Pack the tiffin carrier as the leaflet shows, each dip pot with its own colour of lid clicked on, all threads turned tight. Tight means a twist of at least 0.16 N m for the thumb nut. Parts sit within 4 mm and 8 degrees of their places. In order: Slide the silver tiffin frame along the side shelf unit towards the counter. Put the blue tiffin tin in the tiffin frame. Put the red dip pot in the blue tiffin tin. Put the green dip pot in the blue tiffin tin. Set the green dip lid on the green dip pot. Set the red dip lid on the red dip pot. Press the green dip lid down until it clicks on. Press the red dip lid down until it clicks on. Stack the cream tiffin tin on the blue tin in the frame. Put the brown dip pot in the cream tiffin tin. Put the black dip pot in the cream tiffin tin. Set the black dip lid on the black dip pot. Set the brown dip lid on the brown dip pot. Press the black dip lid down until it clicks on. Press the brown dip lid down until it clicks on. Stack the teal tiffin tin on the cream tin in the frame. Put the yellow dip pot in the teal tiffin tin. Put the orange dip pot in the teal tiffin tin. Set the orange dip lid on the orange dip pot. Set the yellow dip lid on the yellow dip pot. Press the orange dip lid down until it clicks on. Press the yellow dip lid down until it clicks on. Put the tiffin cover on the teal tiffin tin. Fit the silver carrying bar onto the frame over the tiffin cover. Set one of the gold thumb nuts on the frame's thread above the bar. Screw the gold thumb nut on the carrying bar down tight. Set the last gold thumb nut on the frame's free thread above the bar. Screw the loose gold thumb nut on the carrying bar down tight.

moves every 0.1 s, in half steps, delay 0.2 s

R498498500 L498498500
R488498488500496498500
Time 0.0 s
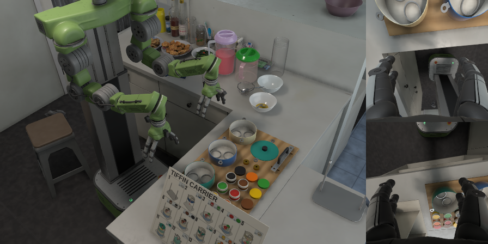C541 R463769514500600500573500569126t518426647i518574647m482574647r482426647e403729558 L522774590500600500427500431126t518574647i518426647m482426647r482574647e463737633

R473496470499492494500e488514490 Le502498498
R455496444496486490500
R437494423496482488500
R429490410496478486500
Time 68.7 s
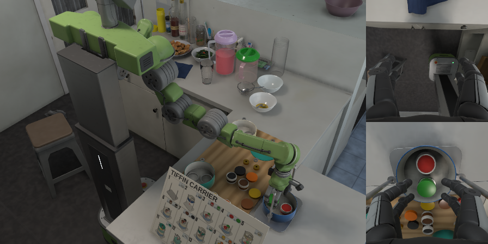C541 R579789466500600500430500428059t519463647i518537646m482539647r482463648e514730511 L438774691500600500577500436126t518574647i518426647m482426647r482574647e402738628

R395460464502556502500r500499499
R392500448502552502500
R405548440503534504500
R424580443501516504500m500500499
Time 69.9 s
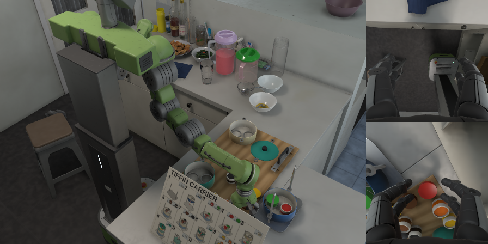C541 R543800450499600500405500468059t519463647i518537646m482537646r482462646e495742509 L438774691500600500577500436126t518574647i518426647m482426647r482574647e402738628

R498510500
R496524501
R494528501
R496522501
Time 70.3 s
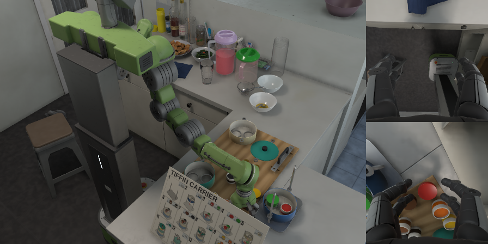C541 R543802450499600500405499468059t519463647i518537646m482537646r482462646e495742510 L438774691500600500577500436126t518574647i518426647m482426647r482574647e402738628

hold
R498502500
hold
hold
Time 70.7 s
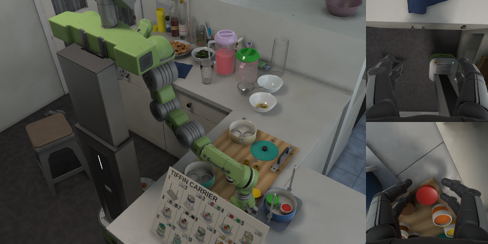C541 R543806450499600500405499468059t519463647i518537646m482537646r482462646e494744510 L438774691500600500577500436126t518574647i518426647m482426647r482574647e402738628

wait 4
Rm500497501r500503501
hold
hold
Rm500497501r500503501
Rm500497501r500504501
Rm500496500
Rm500495500r500505500
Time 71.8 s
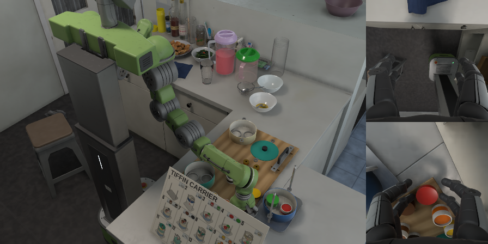C541 R543806450499600500405499468059t519463647i518537646m482534648r482466648e494744510 L438774691500600500577500436126t518574647i518426647m482426647r482574647e402738628

Rm500495500r500505500
Rr500506499
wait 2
R498488500
R498476500m500495499
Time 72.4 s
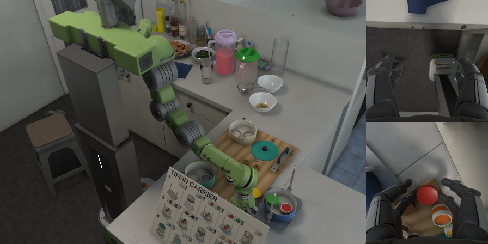C541 R543806450499600500405499468059t519463647i518537646m482532648r482468648e494744510 L438774691500600500577500436126t518574647i518426647m482426647r482574647e402738628

R498464500
R496462503
R496474503
hold
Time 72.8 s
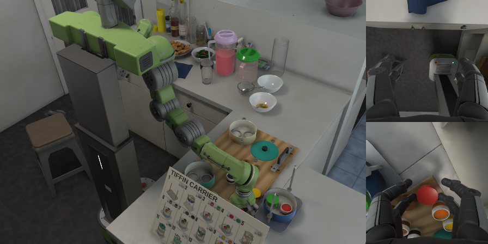C541 R543800450500600500405500468059t519463647i518537646m482532648r482469648e494742510 L438774691500600500577500436126t518574647i518426647m482426647r482574647e402738628

hold
hold
R513480506502526500500
R529462514500552500500
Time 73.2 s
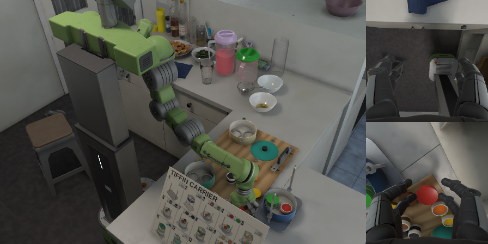C541 R543799450499600500405499468059t519463647i518537646m482532648r482469648e494742510 L438774691500600500577500436126t518574647i518426647m482426647r482574647e402738628

R534454525500572500500
R532458533500584500500
R529464540500590500500
R529472542500590500500
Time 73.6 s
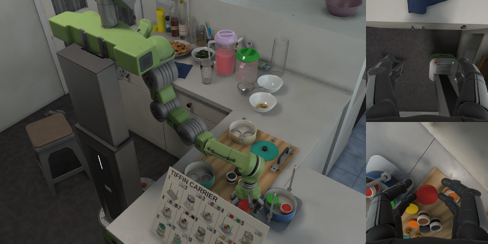C541 R549791455500600500401500514059t519463647i518537646m482532648r482469648e497740510 L438774691500600500577500436126t518574647i518426647m482426647r482574647e402738628

R533478541502590500500
R539480538500590500500
R542484534500590500500
R545486529500590500500
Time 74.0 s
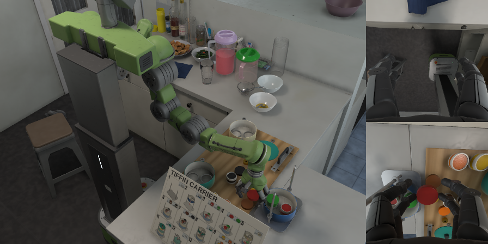C541 R555787462500600500424500565059t519463647i518537646m482532648r482469648e500741513 L438774691500600500577500436126t518574647i518426647m482426647r482574647e402738628

R550486522502588500500e532494497 Le500498500
R553488518502588498500
R556490509500590498500
R557494499500590500500
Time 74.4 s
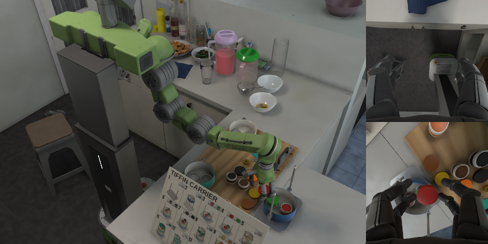C541 R567784468500600501485499599059t519463647i518537646m482532648r482469648e508741513 L438774691500600500577500436126t518574647i518426647m482426647r482574647e402737628

R562500480500590500500
R565510463500586498500
R558522458500568498500
R545532464499544496500
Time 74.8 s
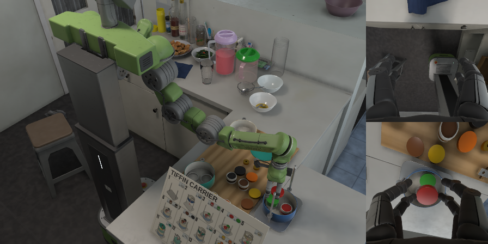C541 R578784466499600501540500592059t519463647i518537646m482532648r482469648e516740510 L438774691500600500577500436126t518574647i518426647m482426647r482574647e402737628

R523532478497522496500
R505526491
R496514499
hold
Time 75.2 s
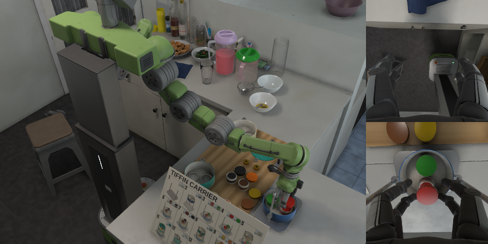C541 R587791461499600500564500577059t519463647i518537646m482532648r482469648e524735504 L438774691500600500577500436126t518574647i518426647m482426647r482574647e402737628

hold
hold
hold
R498498500
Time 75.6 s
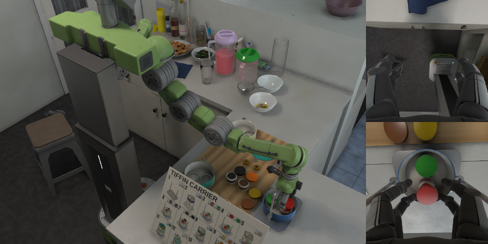C541 R587792461500600500564500577059t519463647i518537646m482532648r482469648e523736504 L438774691500600500577500436126t518574647i518426647m482426647r482574647e402737628

R498506500
R498522498
R495534497
R496532499
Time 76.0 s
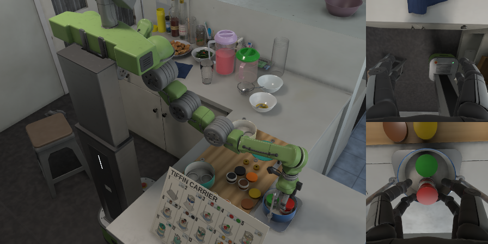C541 R587793460500600500564500577059t519463647i518537646m482532648r482469648e523736504 L438774691500600500577500436126t518574647i518426647m482426647r482574647e402737628

R498522500
hold
hold
hold
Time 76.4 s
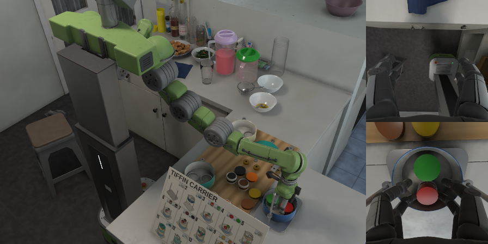C541 R587799460500600500564500577059t519463647i518537646m482532648r482468648e523738504 L438774691500600500577500436126t518574647i518426647m482426647r482574647e402737628

hold
Rm500506500r500494500
hold
Rm500507501r500493501
Rm500504500r500496500
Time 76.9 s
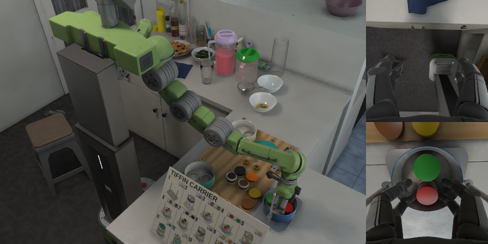C541 R587799460500600500564500577059t519463647i518537646m482535648r482465648e523738504 L438774691500600500577500436126t518574647i518426647m482426647r482574647e402737628

Rm500501499r500499499
Rm500501499r500497499
Rm500500499r500498499
Rm500499499r500500499
hold
Rr500501499
hold
Rr500500501
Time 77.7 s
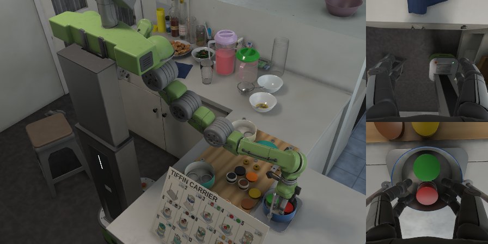C541 R587799460500600500564500577059t519463647i518537646m482537647r482463646e523738504 L438774691500600500577500436126t518574647i518426647m482426647r482574647e402737628

Rr500500501
R498486498
R498474498
R496472499
R496480501r500500499
hold
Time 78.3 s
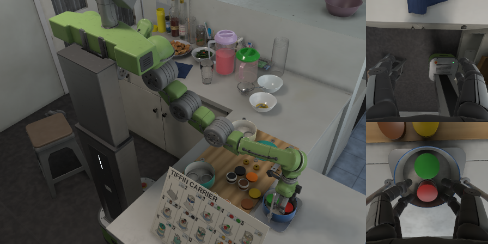C541 R587796460501600500564500577059t519463647i518537646m482537647r482463647e523737504 L438774691500600500577500436126t518574647i518426647m482426647r482574647e402737628

hold
Rr500499500
hold
R496498501t500503500i500497500m500497500r500503500
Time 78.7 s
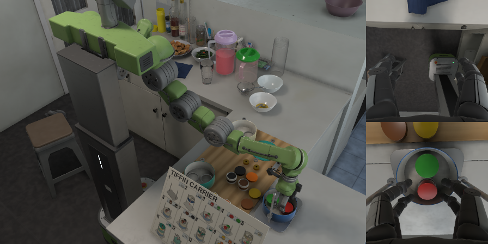C541 R587794460500600500564500577059t519463647i518537646m482537647r482463646e523737504 L438774691500600500577500436126t518574647i518426647m482426647r482574647e402737628

R491498506t500508500i500492500m500491500r500509500
R485498510t500512500i500488500m500488500r500512500
R482498513t500512500i500488500m500488500r500512500
R484498513t500512500i500488500m500487500r500512500
R484500513t500512500i500488500m500487500r500512500
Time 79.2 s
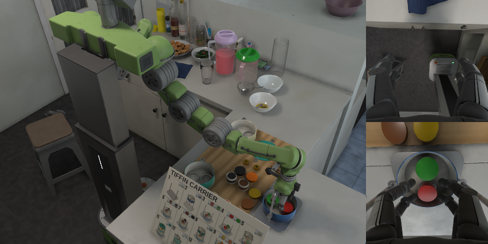C541 R585794461500600500564500577042t519472647i518529647m482529647r482471647e522738505 L438774691500600500577500436126t518574647i518426647m482426647r482574647e402737628

R484500513t500503499i500496499m500495499r500504499
R483498511t500511496i500484494m500484494r500516494
R482500513t500503500i500497500m500497500r500504500
R484498513t500505499i500493498m500492498r500507498
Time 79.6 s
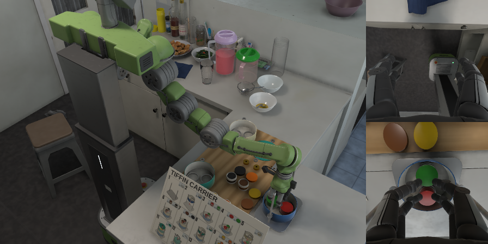C541 R582794464501600500564500577020t519483646i518518646m482517646r482482646e519742507 L438774691500600500577500436126t518574647i518426647m482426647r482574647e402737628

R484500513t500511496i500484494m500483493r500516494
R485504510t500499501i500501501m500500501r500499501
R485512510t500505498i500493497m500492497r500508497
R491518506t500494503i500509504m500509503r500493503
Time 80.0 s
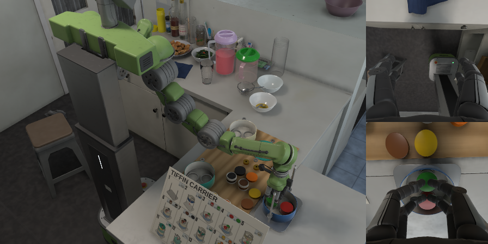C541 R579795467501600500564500577000t519492644i518505642m482505643r482493643e516746510 L438774691500600500577500436126t518574647i518426647m482426647r482574647e402737628

R496522501
R498522500
R496524501t500495502m500506502r500495502
R496526501t499494503i500505503m500506503
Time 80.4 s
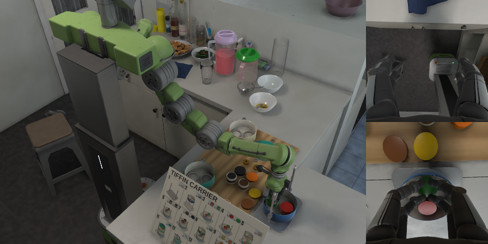C541 R578798467501600500564500577005t519490645i518510645m482510645r482489645e515747511 L437774691500600500577500436126t518574647i518426647m482426647r482574647e402737628

Rm500506503r500494503
Rt499493503i500506503m500507503
Rt499492503i500507503m500508503r500493503
R496522501t499491504i500508504m500509504
R496504501t499490504i500509504r500492503
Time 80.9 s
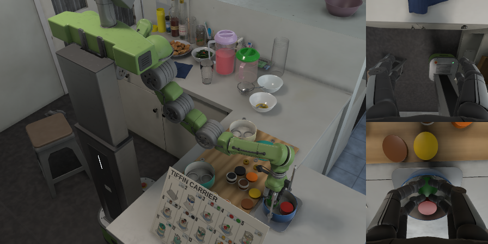C541 R578798467501600499564500577005t519490645i518510645m482510645r482489645e515747510 L437775691500600500577500436126t518574647i518426647m482426647r482574647e402737628

R498486498i500510504m500510504r500491504
R512480488t500492503
R526478476t500499500i500502500m500502500r500501500
R539484463t501504498i500496498m500496498r500504498
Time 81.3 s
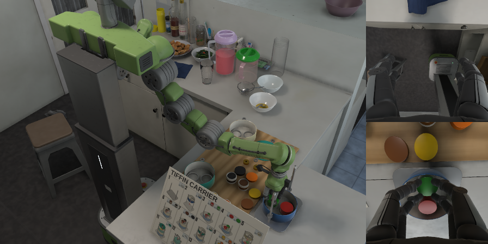C541 R579796467500600500564500577023t518480649i518519649m482519649r482481649e516746510 L438774691500600500577500436126t518574647i518426647m482426647r482574647e402737628

R544492459t501506498i500495498m500495498r500505498
R539502465
R526510476m500498499
R512518486e513472490
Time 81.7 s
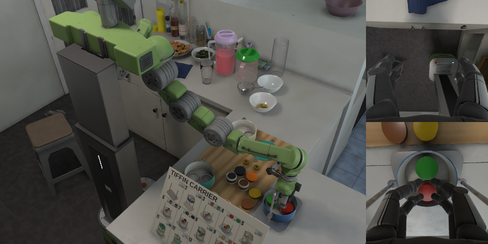C541 R587794460500600500564500577015t519484647i518516647m482516647r482485647e523737505 L438774691500600500577500436126t518574647i518426647m482426647r482574647e402737628

R503522495
R498524500
R494530503
Rt499500500
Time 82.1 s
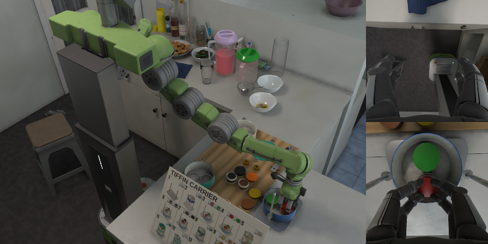C541 R590797457500600500564500577012t519486647i518514646m482514646r482486647e527730502 L438774691500600500577500436126t518574647i518426647m482426647r482574647e402737628

hold
R496528503m500499501
hold
R496524501t499496500i500503501m500503501r500496500
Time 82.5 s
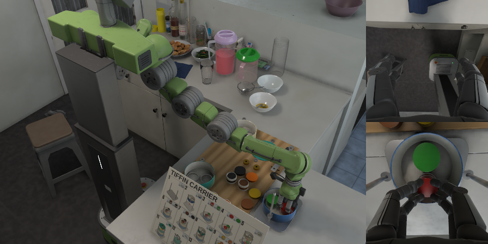C541 R590797457501600499564500577012t519486646i518514646m482514646r482486646e527729501 L437775691500600500577500436126t518574647i518426647m482426647r482574647e402737628

R494500501t499489500i500511501m500511500r500489500
R496470501t499481500i500519501m500519500r500481500
R510430500t500477500i500526500m500526500r500474499
R523396502500504500500t501482500i500520500m500520500r500480500
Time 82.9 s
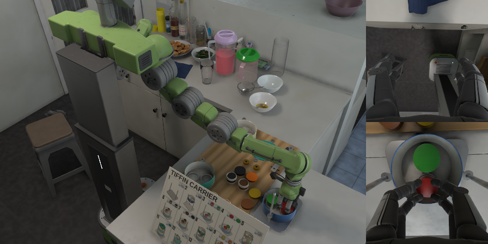C541 R590796458500600500564500577030t518476646i518522647m482522647r482477647e527730502 L438774691500600500577500436126t518574647i518426647m482426647r482574647e402737628

R530382513500512500500t501485500i500517499m500516500r500484500
R534380523500524500500t501486500i500515500m500515500r500486500
R529378530500542500500t500485500i500516500m500516500r500484500
R516382534500554502500t500483500i500517500m500518500r500483500
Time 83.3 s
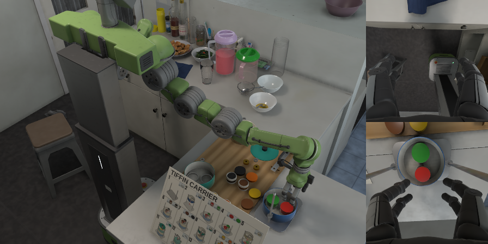C541 R596777459501600500568500573071t518456646i518543647m482542647r482457647e530723501 L438774691500600500577500436126t518574647i518426647m482426647r482574647e402737628

R499402547502548502500t500483500i500518500m500518500r500482500
R486426563502536500500t500481500i500518500m500519500r500482500
R473460583500520500500t500484498i500518497m500518497r500482497
R465484599t500484494i500518493m500518493r500482493
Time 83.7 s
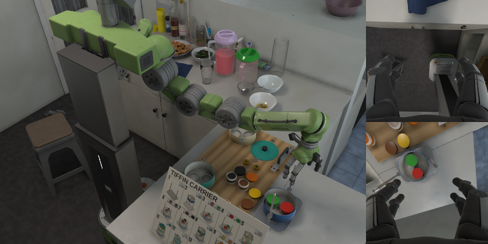C541 R599755467500600500588500547113t519435647i518564647m482564647r482436647e534712504 L438774691500600500577500436126t518574647i518426647m482426647r482574647e402737628

R461508610t500491494
R457524614503496504500t500493495
R456538614503494504500t500496498
R456546614503494504500
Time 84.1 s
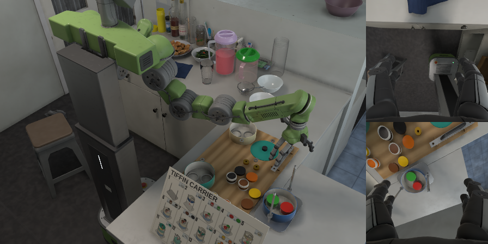C541 R591753490501600499591499542126t519417641i518584641m482584641r482416641e525720519 L438774691500600500577500436126t518574647i518426647m482426647r482574647e402737628

R455550612502494502500
R457552612502494502500
R457552612502494502500
R457552612503494504500
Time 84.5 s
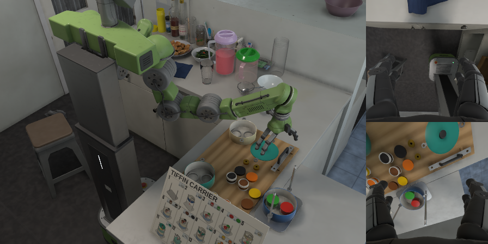C541 R583763513502600499589499546126t519415640i518585640m482585640r482415640e513729532 L438774691500600500577500436126t518574647i518426647m482426647r482574647e402737628

R457552610503494504500
R457554610502494502500
R457552610502494502500
R455552611500494502500
